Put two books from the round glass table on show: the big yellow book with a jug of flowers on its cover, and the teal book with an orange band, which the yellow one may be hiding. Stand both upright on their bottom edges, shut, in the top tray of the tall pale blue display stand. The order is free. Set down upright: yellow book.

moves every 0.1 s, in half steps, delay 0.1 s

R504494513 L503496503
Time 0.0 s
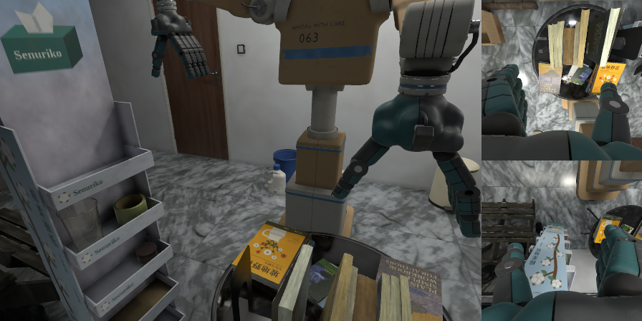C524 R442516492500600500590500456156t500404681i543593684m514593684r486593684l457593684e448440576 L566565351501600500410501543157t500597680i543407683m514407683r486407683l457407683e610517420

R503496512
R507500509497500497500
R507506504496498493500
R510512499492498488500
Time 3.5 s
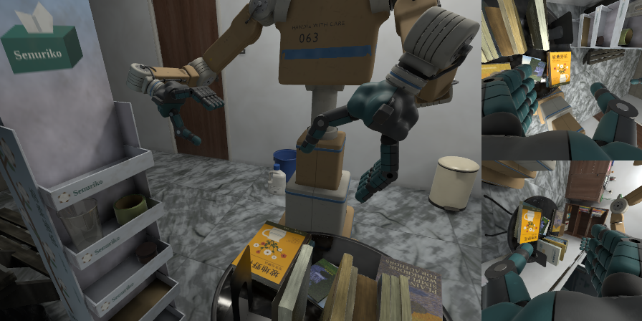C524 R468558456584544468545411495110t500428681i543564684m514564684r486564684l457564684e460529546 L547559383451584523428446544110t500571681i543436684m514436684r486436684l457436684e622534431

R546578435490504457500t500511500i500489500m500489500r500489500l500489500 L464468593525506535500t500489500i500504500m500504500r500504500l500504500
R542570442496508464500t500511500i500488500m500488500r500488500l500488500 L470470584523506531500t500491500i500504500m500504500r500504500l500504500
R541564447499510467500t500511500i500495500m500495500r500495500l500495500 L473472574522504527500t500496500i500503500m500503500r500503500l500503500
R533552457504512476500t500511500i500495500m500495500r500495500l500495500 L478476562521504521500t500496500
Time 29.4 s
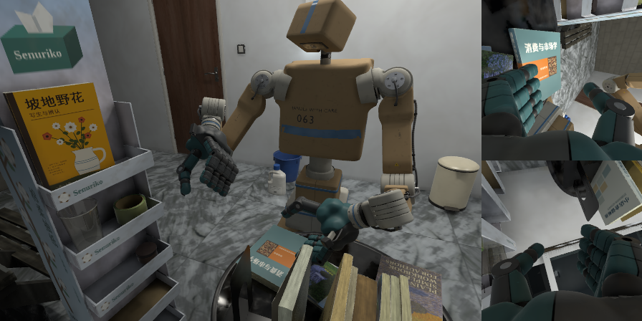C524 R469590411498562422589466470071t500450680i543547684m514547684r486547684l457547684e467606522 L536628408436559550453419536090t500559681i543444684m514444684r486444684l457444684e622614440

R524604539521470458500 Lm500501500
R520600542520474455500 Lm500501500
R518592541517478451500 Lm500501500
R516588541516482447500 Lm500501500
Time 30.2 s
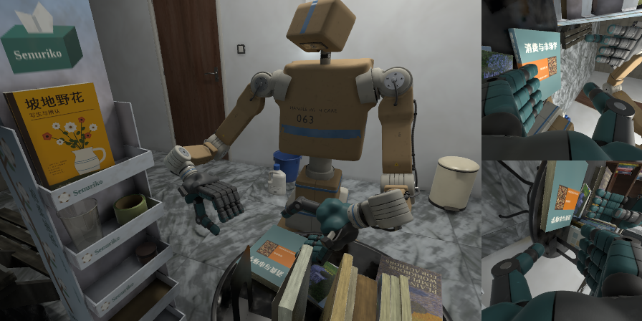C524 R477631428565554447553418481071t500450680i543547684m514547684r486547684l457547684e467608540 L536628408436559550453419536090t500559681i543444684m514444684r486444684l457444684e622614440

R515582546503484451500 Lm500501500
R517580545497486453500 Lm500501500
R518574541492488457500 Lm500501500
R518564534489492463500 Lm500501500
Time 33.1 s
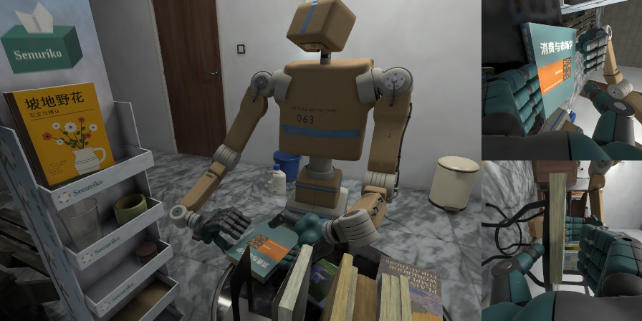C524 R488656438589507455506400497071t500450680i543547684m514547684r486547684l457547684e478615526 L524645419444559558459420542090t500559681i543443684m514443684r486443684l457443684e607615448

R502488501 L468496526501520502500
R502486501 L475496522500516500500
R502486501 L482496516500512500500
L488496510500508500500
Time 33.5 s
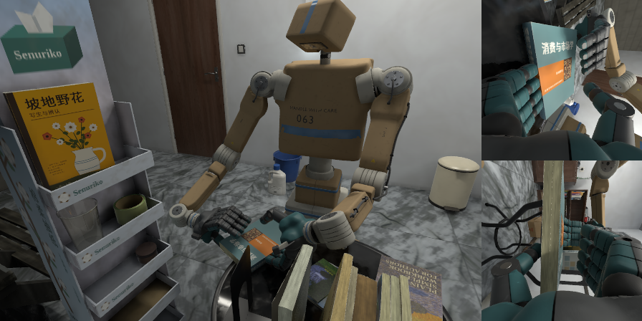C524 R488655438589507455507400497071t500450680i543547684m514547684r486547684l457547684e478615527 L517645424452559565464419547090t500559681i543443684m514443684r486443684l457443684e599611446

L499494504i500501500m500501500
L510490499500496500500
R504494501 L521488492500488500500
L529484483501484502500
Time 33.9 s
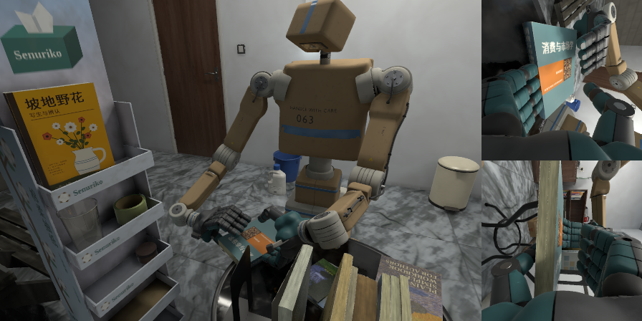C524 R488654438589507455506400497071t500450680i543547684m514547684r486547684l457547684e478615527 L518644423452559564464419547090t500559681i543444684m514444684r486444684l457444684e600612447

L535476477501482502500
L542466473500478500500
L545458468500478500500
L544452466502480501500
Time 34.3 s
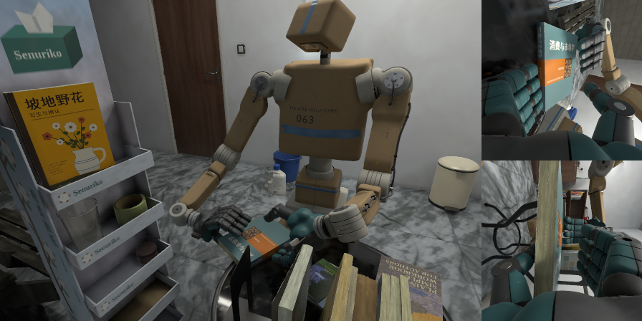C524 R489654438589507455506400497071t500450680i543547684m514547684r486547684l457547684e478615527 L526637417442560556457420541090t500559681i543444684m514444684r486444684l457444684e611616447

L539452468502484501500
L534456474501488502500
L522468483500494500500
L510484493
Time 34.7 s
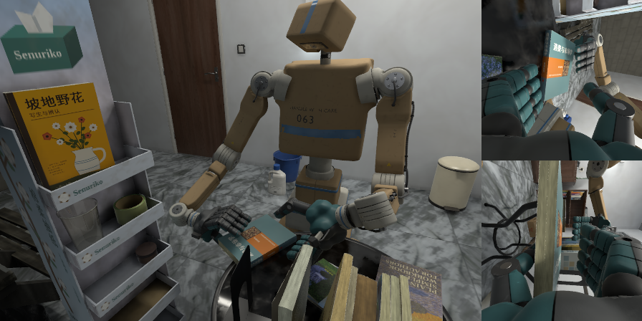C524 R489654438589507455506400497071t500450680i543547684m514547684r486547684l457547684e478615527 L533630412437559550453419537090t500559681i543444684m514444684r486444684l457444684e619616443

L502494499501500502500
hold
hold
hold
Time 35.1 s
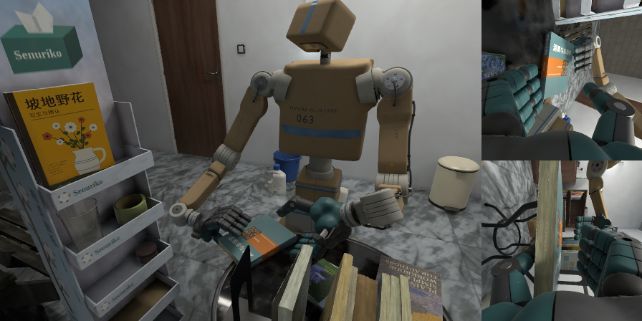C524 R489654438589507455506400497071t500450680i543547684m514547684r486547684l457547684e478615527 L533629411437559550454419536090t500559681i543444684m514444684r486444684l457444684e619616443

hold
R504496501
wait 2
Rt500501501i500499500m500499500r500499500l500499500
Rt500517501i500490501m500490501r500490501l500490501
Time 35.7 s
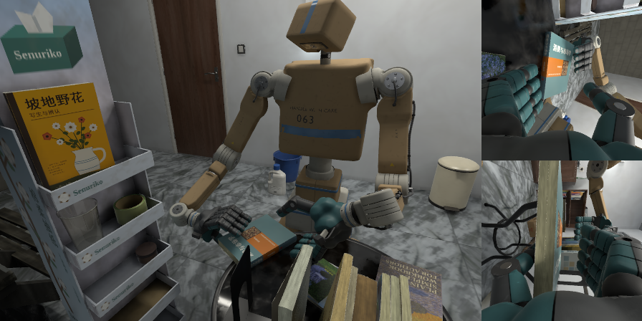C524 R489654438589507455506400497070t500450680i543546684m514546684r486546684l457546684e478615528 L533629411437559550454419536090t500559681i543444684m514444684r486444684l457444684e619616443

Rt500515502i500484498m500484498r500484498l500484498
Rt500499500i500484498m500484498r500484498l500484498
Rt500508499i500484497m500484497r500484497l500484497
Rt500518500i500485496m500485496r500485496l500485496
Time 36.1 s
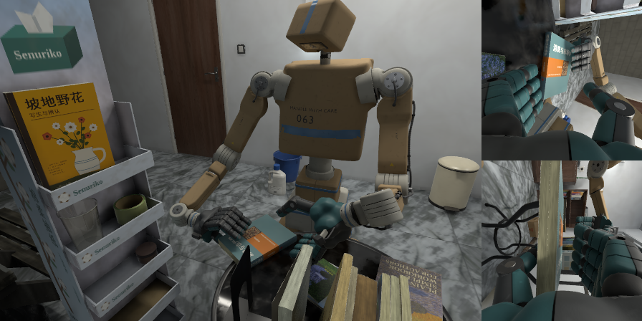C524 R489654438589507455507400497047t500454682i543527682m514527682r486527682l457527682e478615528 L533629411437559550454419536090t500559681i543444684m514444684r486444684l457444684e619616443

Ri500485495m500485495r500485495l500485495
Ri500485495m500485495r500485495l500485495
Rt500512499i500486494m500486494r500486494l500486494
Ri500486493m500486493r500486493l500486493
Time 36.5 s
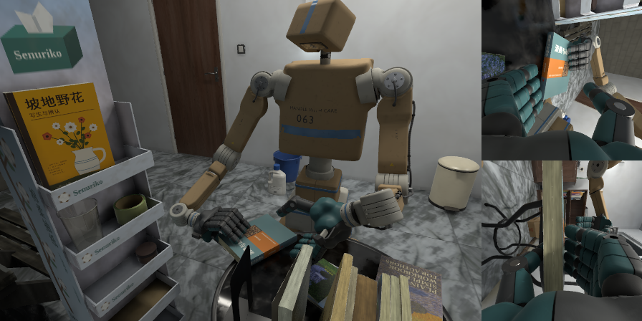C524 R489654438589507455507400497023t500464683i543513677m514513677r486513677l457513677e478615528 L533629411437559550454419536090t500559681i543444684m514444684r486444684l457444684e619616443

Ri500486493m500486493r500486493l500486493
Ri500486493m500486493r500486493l500486493
Ri500487492m500487492r500487492l500487492
Ri500487492m500487492r500487492l500487492
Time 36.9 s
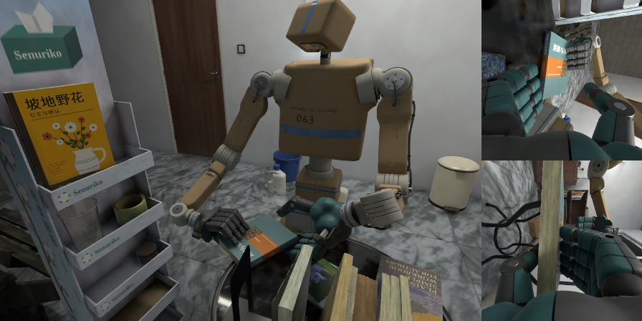C524 R489654438589508455507400497022t500456684i543504673m514504673r486504673l457504673e478615528 L533629411437559550454419536090t500559681i543444684m514444684r486444684l457444684e619616443

Ri500487492m500487492r500487492l500487492
R502492501
R502492501
hold
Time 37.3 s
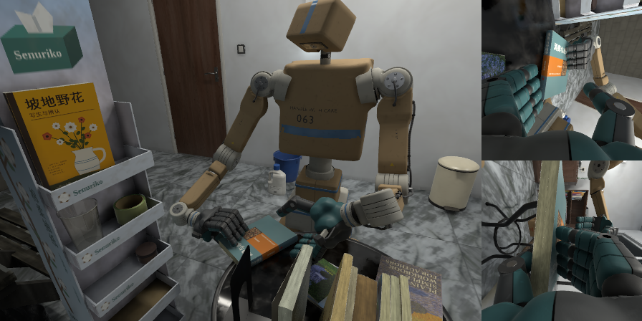C524 R489654438589508455508400497021t500452684i543499670m514499670r486499670l457499670e478615528 L533629411437559550454419536090t500559681i543444684m514444684r486444684l457444684e619616443

hold
R500472500
R500450500
R502428499
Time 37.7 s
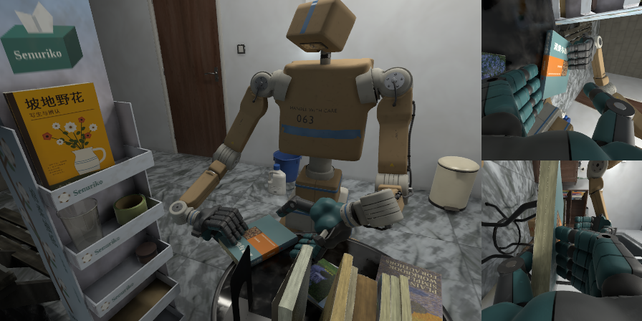C524 R489649438589509455508400497021t500451684i543498670m514498670r486498670l457498670e478615531 L533629411437559550454419536090t500559681i543444684m514444684r486444684l457444684e619616443

R500416500500500500500
R493404491501500510500
R487402483500502523500
R483406476497500532500
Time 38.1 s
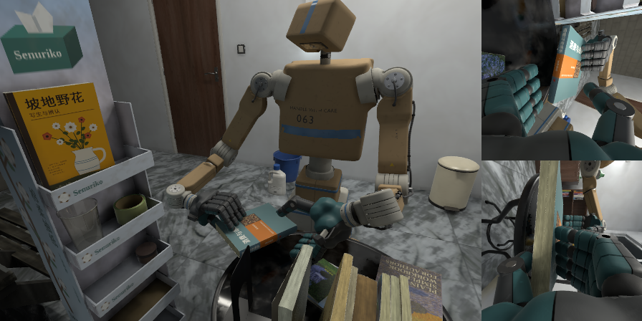C524 R487632436587519454519402495021t500451684i543498669m514498669r486498669l457498669e473612538 L533629411437559550454419536090t500559681i543444684m514444684r486444684l457444684e619616443

R482412474492500538500
R482416474487498541500
R485422477484498540500
R486422475484496540500
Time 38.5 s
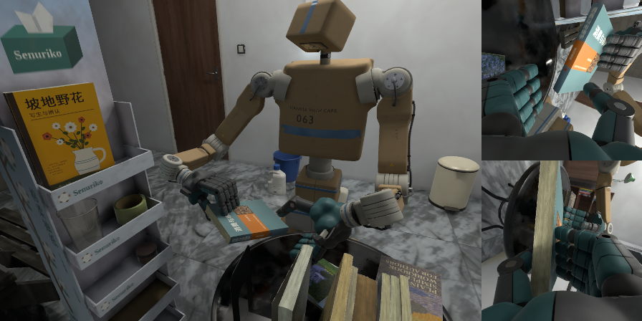C524 R483614430576545453553415503021t500451684i543498669m514498669r486498669l457498669e463604538 L533629411437559550454419536090t500559681i543444684m514444684r486444684l457444684e619616443

R486422475484496540500
R486416473482498538500
R486412473482498540500
R483406471484502540500
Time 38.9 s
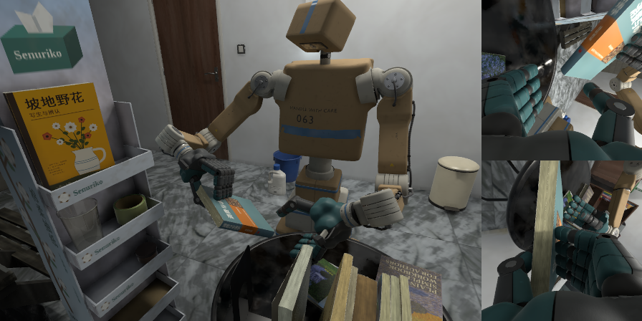C524 R479597424559561448577437513021t500451684i543497669m514497669r486497669l457497669e455595532 L533629411437559550454419536090t500559681i543444684m514444684r486444684l457444684e619616443

R480400468487506541500
R474392466489512541500
R469388463488518539500
R462384463489526532500
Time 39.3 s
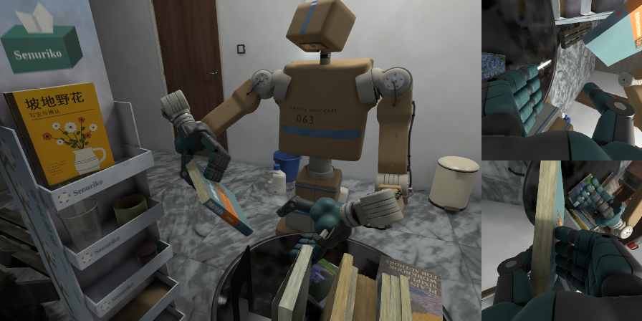C524 R473578417537570439591461509021t500451684i543497669m514497669r486497669l457497669e448584522 L533629411437559550454419536090t500559681i543444684m514444684r486444684l457444684e619616443

R459384466489532528500
R456390471490536522500
R452394472490542515500
R450400477488544510500
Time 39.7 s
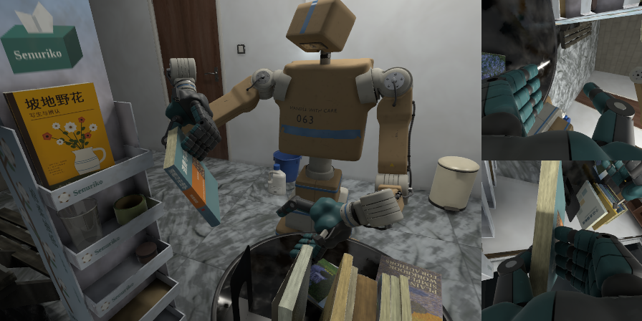C524 R462556410507570429596476486020t500451684i543497669m514497669r486497669l457497669e446572509 L533629411437559550454419536090t500559681i543444684m514444684r486444684l457444684e619616443

R449406481485544506500
R446408486485546506500
R441406490485546506500
R438404493484544511500
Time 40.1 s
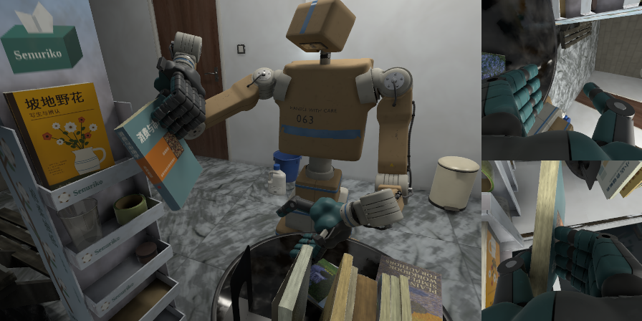C524 R450536406480562425588477458020t500451684i543497669m514497669r486497669l457497669e447563499 L533629411437559550454419536090t500559681i543444684m514444684r486444684l457444684e619616443

R434406496486540517500
R436412502490532524500
R443422504498522530500
R456438506505512532500
